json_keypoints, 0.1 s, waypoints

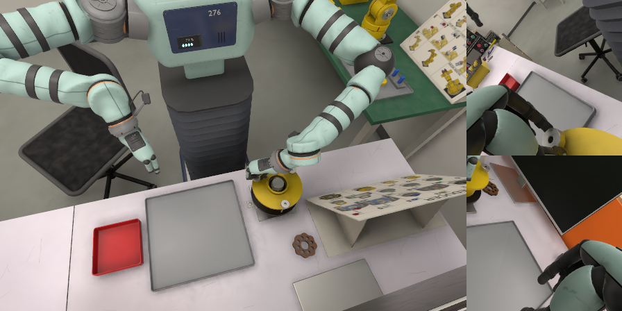R 379 -199 246, 1 0 -100, 94 35 0, 20, tips 13 17 104, 13 62 106, 6 37 62. L 428 79 138, 0 -1 -100, 20 98 -1, 11, tips 13 -22 105, 13 -55 106, 5 -37 63. Base. Camera 732 -68 832, -49 12 -86, 23 97 1
{"right": {"points": [378.6, -199.2, 365.5, 360.6, -206.3, 245.5, 397.8, -192.5, 245.6], "thumb": [12.8, 16.9, 103.9], "index": [13.2, 61.8, 105.8], "middle": [5.6, 36.8, 62.1]}, "left": {"points": [428.2, 79.6, 257.6, 430.7, 94.0, 137.5, 424.5, 63.8, 137.7], "thumb": [13.1, -22.4, 104.9], "index": [13.0, -55.0, 106.3], "middle": [5.5, -36.6, 62.5]}, "base": [0.0, 0.0, 0.000]}

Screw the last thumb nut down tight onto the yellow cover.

{"right": {"points": [378.8, -198.9, 365.4, 360.5, -206.1, 245.4, 398.4, -192.0, 245.5], "thumb": [13.0, 17.4, 104.0], "index": [13.2, 61.7, 105.8], "middle": [5.6, 36.8, 62.2]}, "left": {"points": [427.5, 79.3, 257.2, 430.3, 88.6, 137.2, 423.9, 69.6, 137.2], "thumb": [13.5, -31.4, 101.8], "index": [14.3, -43.3, 102.3], "middle": [5.5, -36.5, 60.5]}}
